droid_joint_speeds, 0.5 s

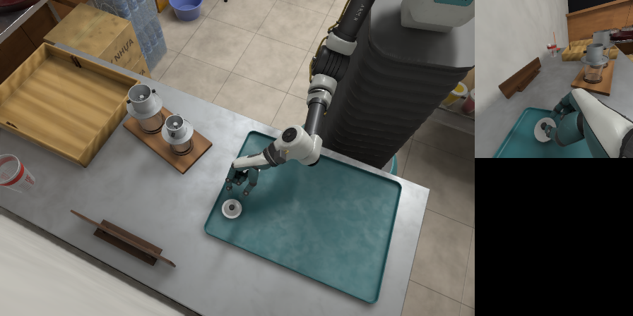R joints 20 12 70 -40 -59 130, 575 -455 64, 71 -15 -68, -20 -98 1, 8, tips 15 31 124, 15 63 125, 7 44 74, -10 40 66, -21 39 60. Torso joints 379. Base. Camera 902 -380 943, -44 -10 -89, -21 98 0

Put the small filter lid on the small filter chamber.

[0.19, -0.02, -0.48, -0.14, 0.25, 0.23, 0.84, 0.000, -0.010, 0.000, 0.001, 0.010, 0.000, 0.000, 0.000, 0.000, 0.000, 0.000, 0.000, 0.000, 0.000, 0.000, 0.000, 0.000, 0.000, 0.000]
